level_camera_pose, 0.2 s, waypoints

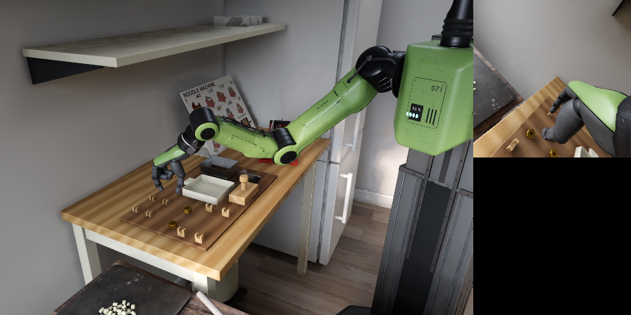R -190 503 905, 0 100 1, -97 -1 25, 21, tips 15 22 124, 16 72 126, 6 43 74, -10 40 66. Base. Camera 1467, 0 41 91, 100 0 0
R453626476500600501403499525021t500500500i500500500m500500500r500500500 B500500500

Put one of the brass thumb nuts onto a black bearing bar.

R452636477500600501403499524021m500500499r500500499
